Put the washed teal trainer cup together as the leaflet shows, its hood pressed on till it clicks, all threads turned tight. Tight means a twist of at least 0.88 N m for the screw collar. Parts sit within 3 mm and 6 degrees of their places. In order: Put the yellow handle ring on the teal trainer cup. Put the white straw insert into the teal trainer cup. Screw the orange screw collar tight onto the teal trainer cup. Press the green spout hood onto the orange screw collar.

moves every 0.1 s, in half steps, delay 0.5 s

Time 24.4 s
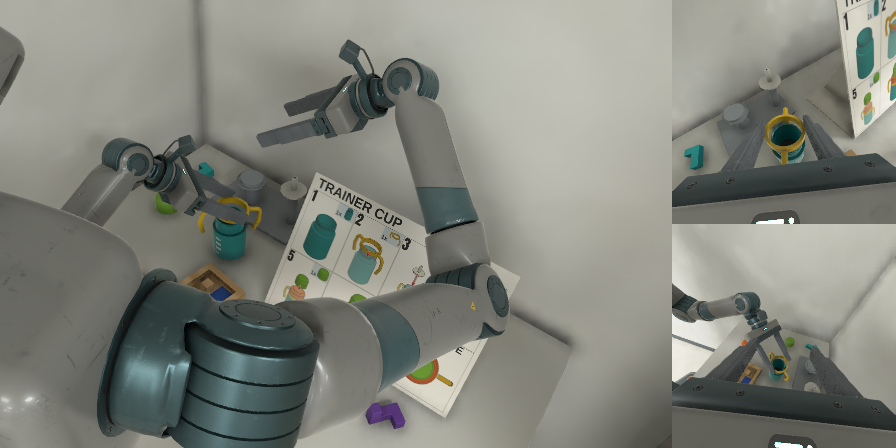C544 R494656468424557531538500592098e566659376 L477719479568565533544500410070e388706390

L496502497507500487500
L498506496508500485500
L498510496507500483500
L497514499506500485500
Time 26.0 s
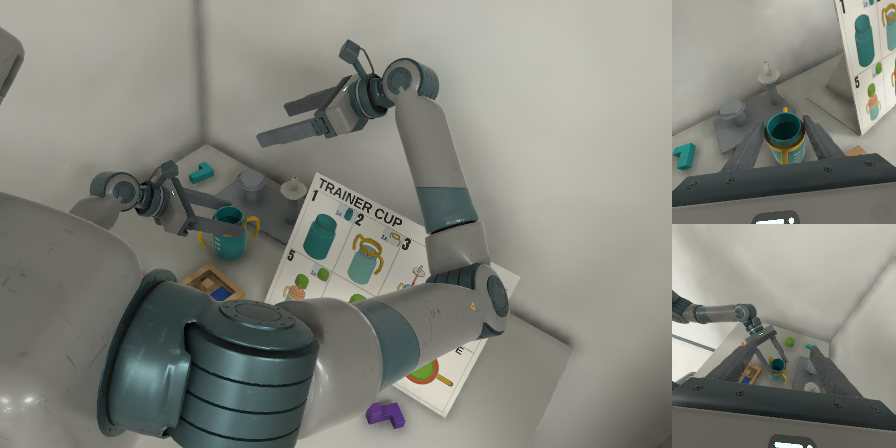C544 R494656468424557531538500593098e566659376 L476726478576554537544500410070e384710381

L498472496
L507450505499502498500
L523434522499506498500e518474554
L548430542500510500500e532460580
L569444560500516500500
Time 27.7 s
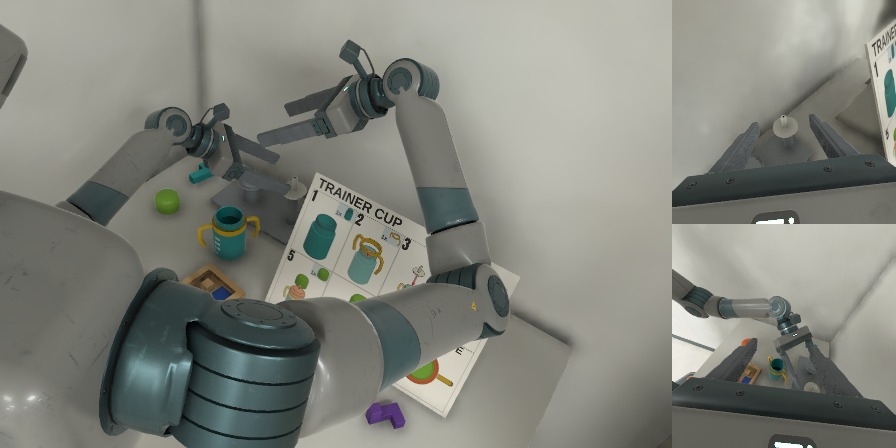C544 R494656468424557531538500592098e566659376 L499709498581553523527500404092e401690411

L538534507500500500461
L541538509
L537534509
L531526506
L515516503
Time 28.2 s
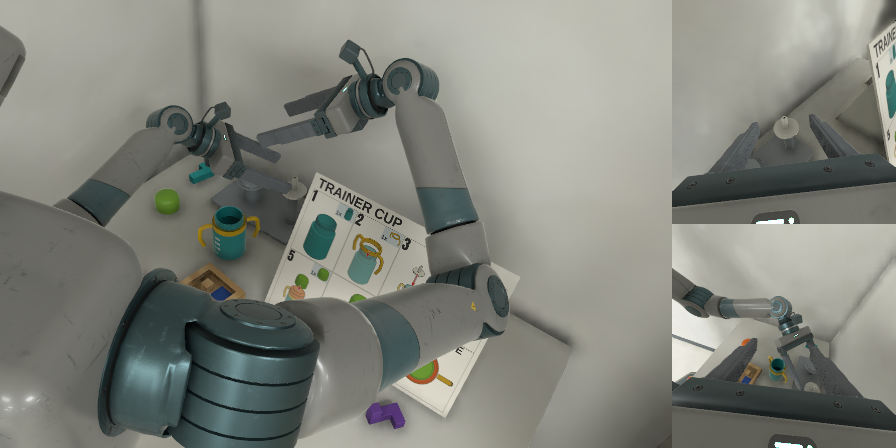C544 R494656468424557531538500592098e566659376 L500709498581553523527500404084e402689411

hold
hold
hold
L499496498502500499460
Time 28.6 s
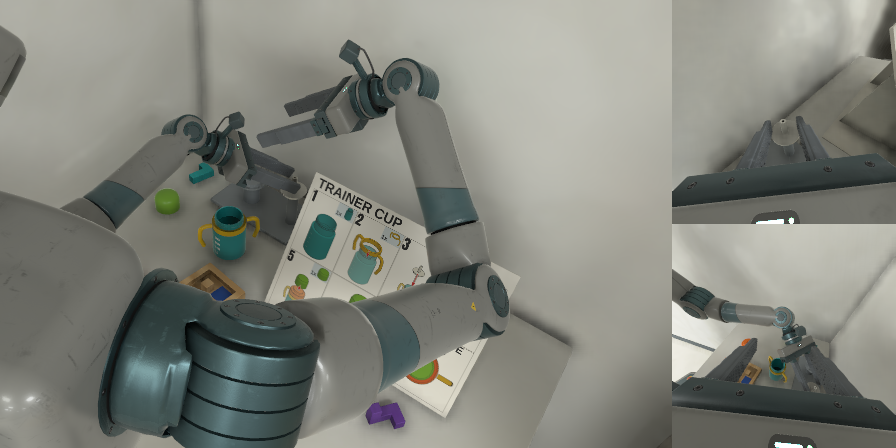C544 R494656468424557531538500592098e566659376 L507715500582553523527500404045e407687412

L499498498502500499460
L499498498500500500460
L496498497500500500485
L496494497
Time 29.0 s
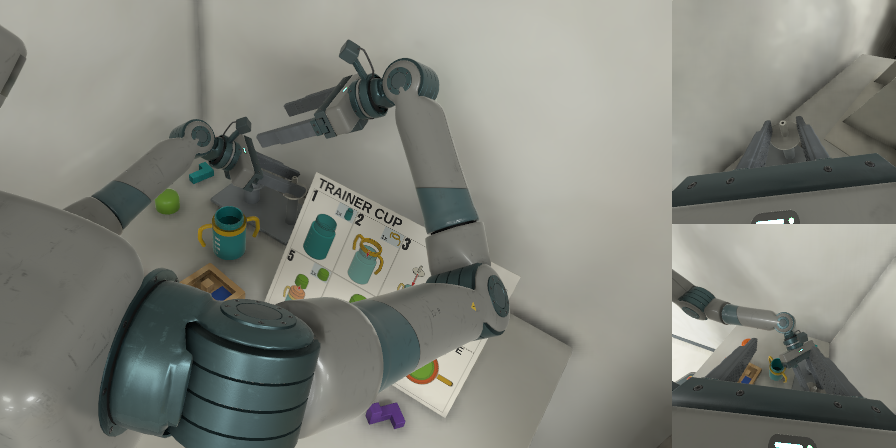C544 R494656468424557531538500593098e566659376 L509718501581553523527500404045e409685412

L496474497
L497448499
L497412499
L496384497e495476525
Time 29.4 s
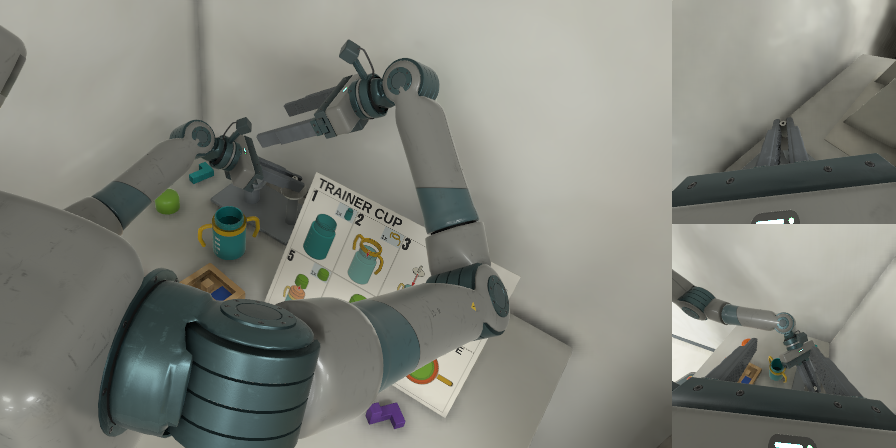C544 R494656468424557531538500593098e566659376 L509718501581553523527501404011e409685412

L493366495e494470531
L485366490e491472530
L459394470499500498500e472500511
L426432447
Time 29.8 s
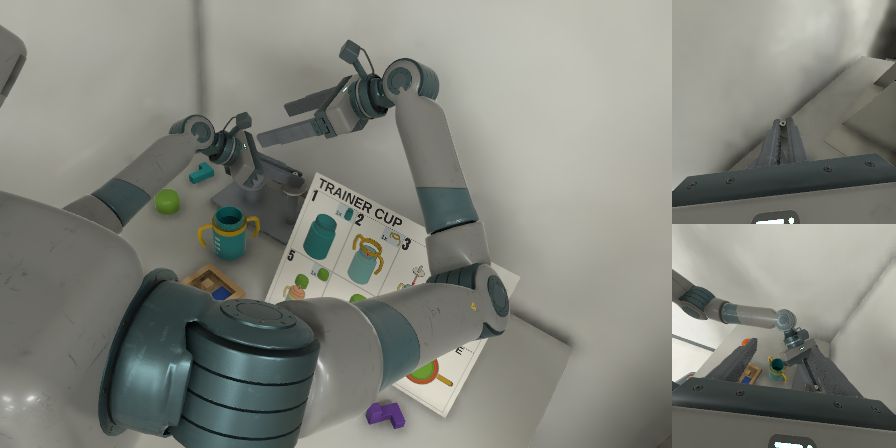C544 R494656468424557531538500593098e566659376 L509713501581553523527501404011e409685412

L399468427
L387488418
L386510416
L390528419
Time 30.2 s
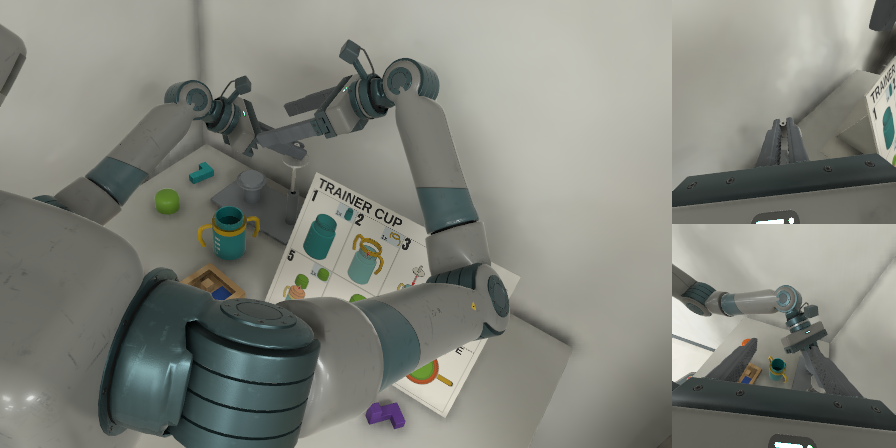C544 R494656468424557531538500593098e566659376 L508692500581553524527501404011e408682416

L406534432
L427530446
L455518468
L477510483
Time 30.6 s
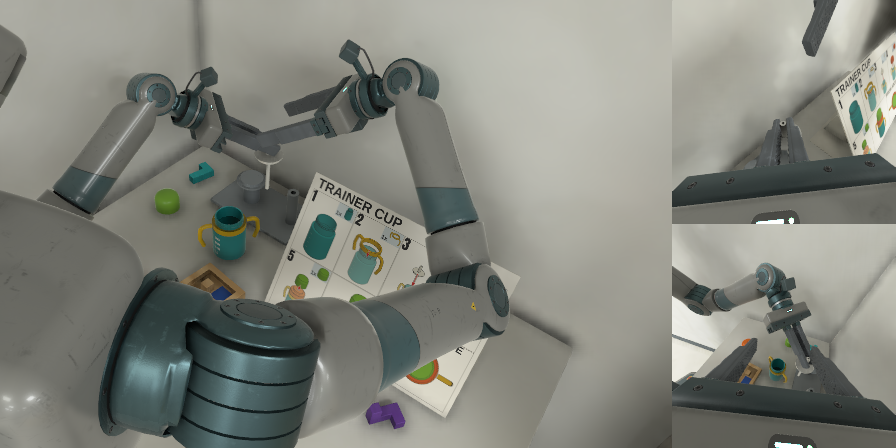C544 R494656468424557531538500593098e566659376 L490687487581553524528501404011e394693409

hold
hold
hold
hold
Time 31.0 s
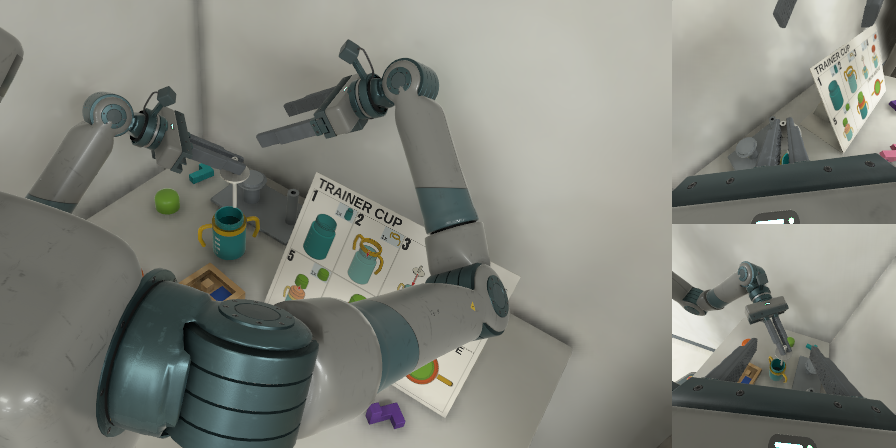C544 R494656468424557531538500592098e566659376 L477691478582553524528500404011e383700400

L498516496499500503500
L498540496498500505500
L496576497497500511500
L496600497496500514500e492508486
L496602497496500514500
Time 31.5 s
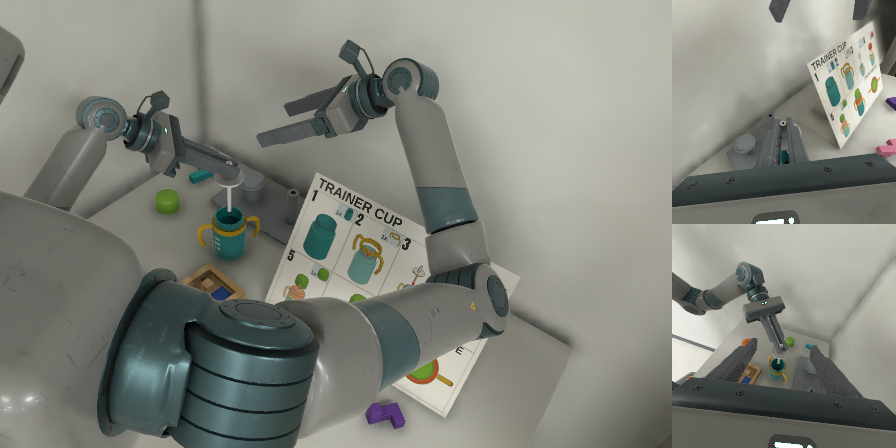C544 R494656468424557531538500593098e566659376 L476692477582553523527500404011e383701400

L496586497498500513500
L496562497
L498542496
L502524499
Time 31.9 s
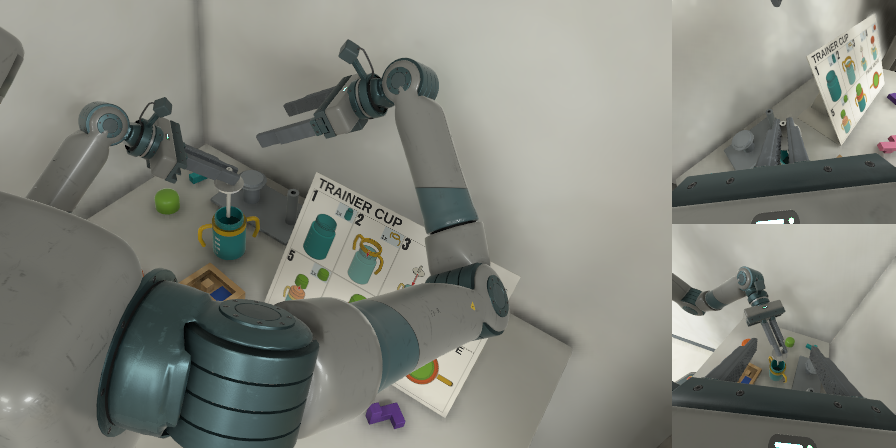C544 R494656468424557531538500593098e566659376 L476698477580555523527500404011e382701399

L506512499
L505504502501500497500
L502502499502500495500
L497504499502498492500
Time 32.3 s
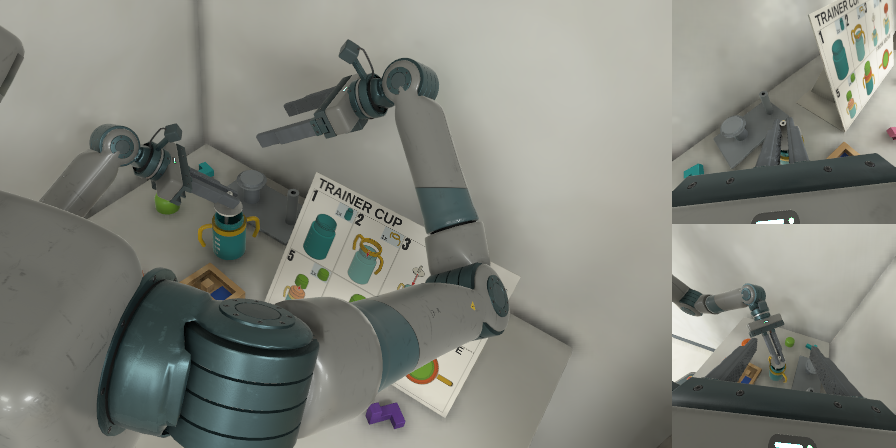C544 R494656468424557531538500592098e566659376 L476714477576562521527500404011e381703395

L494504497503498489500
L495504498504500486500
L494504497504500486500
L495504498
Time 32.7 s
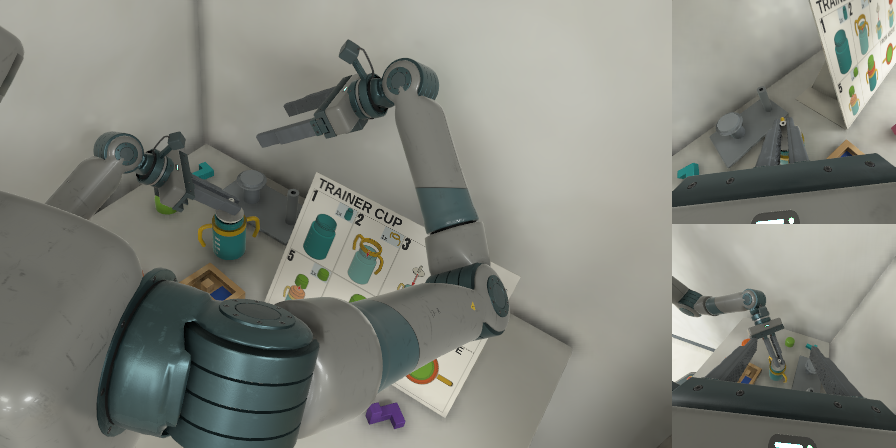C544 R494656468424557531538500592098e566659376 L477717477576562522527500404011e382703395

hold
hold
hold
R491506496504496495494 L498498496500500500534
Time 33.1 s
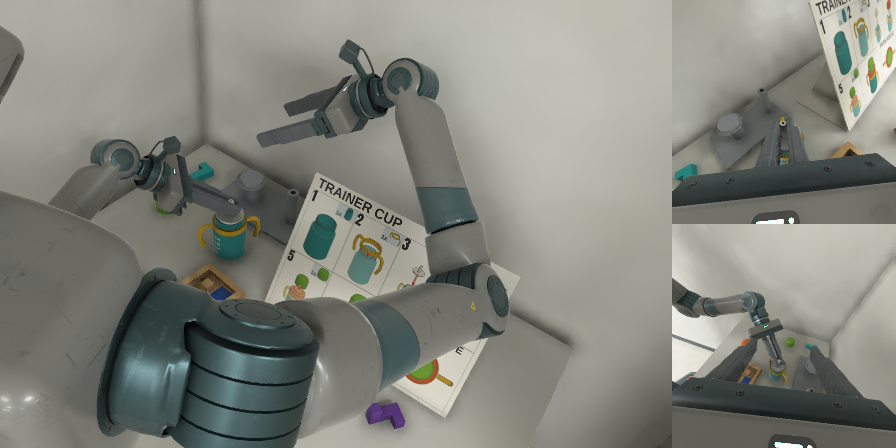C544 R494656468424557531538500593098e566659376 L477718477579557523527500404011e381705392

R483514493509490491500 L498494496
R472524490515480485500 L493478495
R465532490521474480500 L485458492500500500540
R461538487524470478500 L460450476500496500540
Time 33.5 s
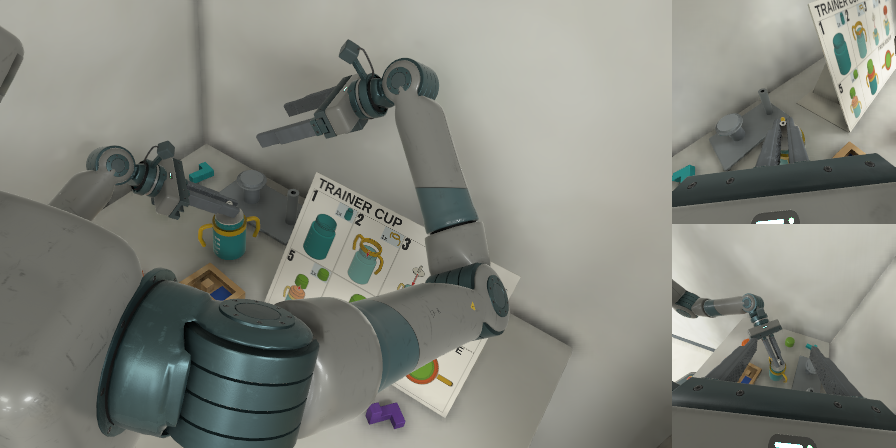C544 R494656468424557531538500592098e566659376 L476718477581554523528500404011e380706390

R458540486525468475500 L434458458500492500523
R458542486527468474500 L410482439498486501500
R456540485527466474500 L396504427498484501500
R458542486527466474500 L390518419498482501500e418530399
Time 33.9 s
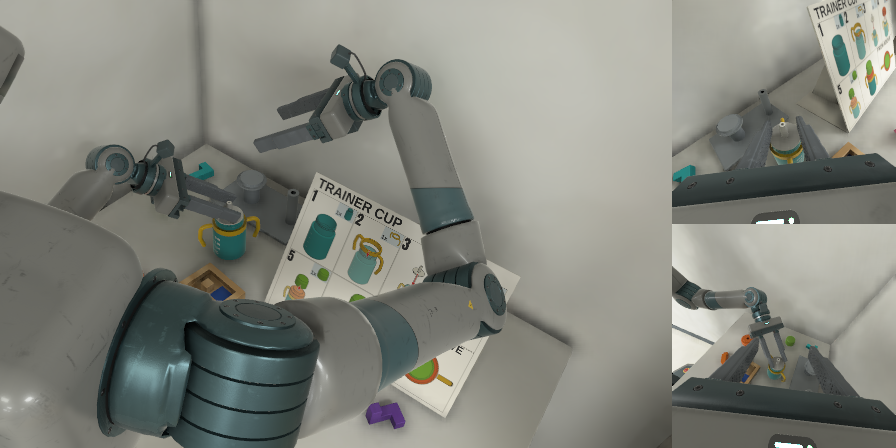C544 R491660467426561529529491595092e564660377 L476716477581554523528500404075e380706391

R461542487525468475500 L389526417498482501500
R462542489525468475500 L387528418499482503500
R460542490527468474500 L387530418499482503500
R460540490527468474500 L387530418499482503500
